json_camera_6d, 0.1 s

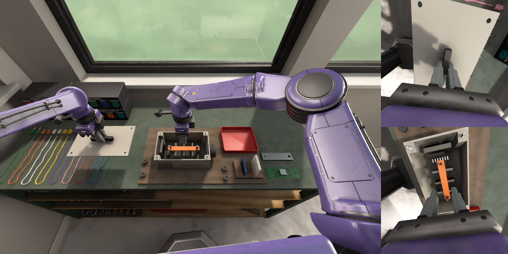R -31 43 678, 0 62 78, 0 -78 62, 34. L -366 45 663, 0 62 78, -1 -78 62, 13. Base. Head -6 52. Camera 727, 0 -62 -78
{"right": {"position": [-0.031, 0.043, 0.678], "rotation": [-1.000, 0.000, -0.005, -0.003, -0.782, 0.624], "gripper": 0.034}, "left": {"position": [-0.366, 0.045, 0.663], "rotation": [-1.000, 0.005, -0.004, -0.007, -0.784, 0.621], "gripper": 0.013}, "base": [0.000, 0.000, 0.000], "head": [-0.100, 0.900]}

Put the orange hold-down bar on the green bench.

{"right": {"position": [-0.030, 0.057, 0.696], "rotation": [-1.000, 0.000, -0.005, -0.003, -0.782, 0.624], "gripper": 0.034}, "left": {"position": [-0.366, 0.045, 0.662], "rotation": [-1.000, 0.005, -0.004, -0.007, -0.784, 0.621], "gripper": 0.007}, "base": [0.000, 0.000, 0.000], "head": [-0.099, 0.900]}
